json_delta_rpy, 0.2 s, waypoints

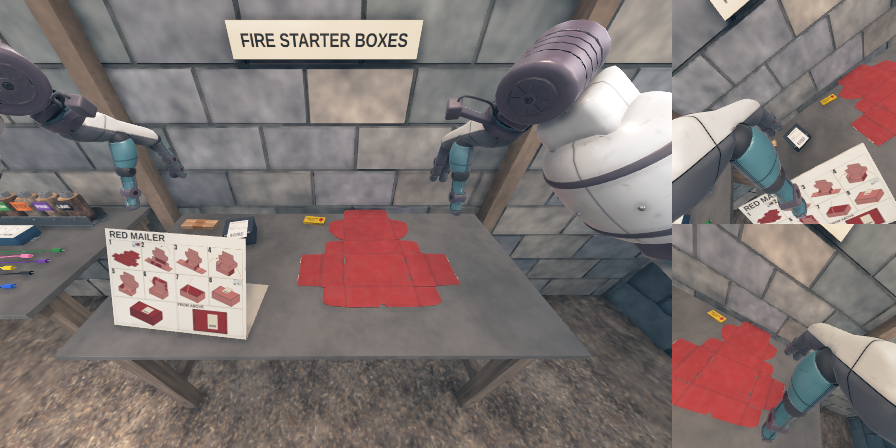R 665 -195 1204, 0 0 -100, 100 0 0, 119, tips 21 -14 152, 30 130 154, 6 130 155. L 615 455 1208, 0 0 -100, -100 0 0, 119, tips 22 14 152, 30 -130 154, 6 -130 154. Base. Camera 202 8 1454, 78 7 -62, 10 -100 0

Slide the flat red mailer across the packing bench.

{"right": {"position": {"x": -0.2, "y": 0.0, "z": 0.2}}, "left": {"position": {"x": -0.2, "y": 0.0, "z": 0.2}}, "base": {"forward": -15.4, "left": -35.3, "turn_left": 0.6}}
